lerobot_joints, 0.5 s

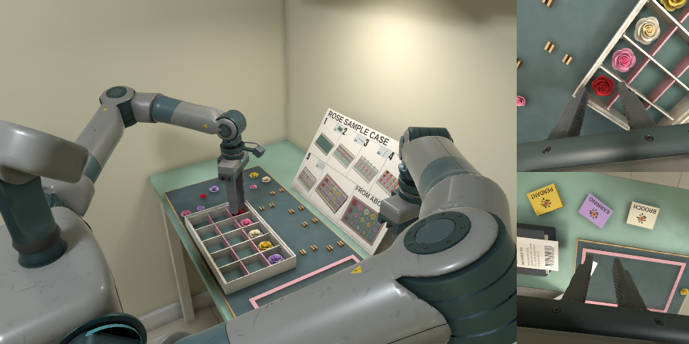R joints 131 36 -126 92 -58 81 -39, 627 -255 173, 0 0 -100, -99 13 0, 34. L joints 114 49 -111 110 -76 83 3, 565 282 63, 0 0 -100, -80 -60 0, 53. Torso joints 529. Base. Camera 76 -581 727, 48 73 -49, 82 -57 -5
{"right_j1.pos": 130.8, "right_j2.pos": 35.5, "right_j3.pos": -125.7, "right_j4.pos": 91.8, "right_j5.pos": -58.1, "right_j6.pos": 80.9, "right_j7.pos": -38.9, "right_grip.pos": 26, "left_j1.pos": 114.4, "left_j2.pos": 49.3, "left_j3.pos": -111.1, "left_j4.pos": 109.6, "left_j5.pos": -75.9, "left_j6.pos": 82.8, "left_j7.pos": 3.4, "left_grip.pos": 41, "t1.pos": 528.9, "forward.pos": 0.0, "left.pos": 0.0, "turn_left.pos": 0.0}

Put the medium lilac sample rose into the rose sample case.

{"right_j1.pos": 130.8, "right_j2.pos": 35.5, "right_j3.pos": -125.6, "right_j4.pos": 91.8, "right_j5.pos": -58.0, "right_j6.pos": 81.0, "right_j7.pos": -38.9, "right_grip.pos": 26, "left_j1.pos": 116.6, "left_j2.pos": 56.6, "left_j3.pos": -111.6, "left_j4.pos": 105.0, "left_j5.pos": -75.9, "left_j6.pos": 86.9, "left_j7.pos": -5.0, "left_grip.pos": 41, "t1.pos": 528.3, "forward.pos": 0.0, "left.pos": 0.0, "turn_left.pos": 0.0}
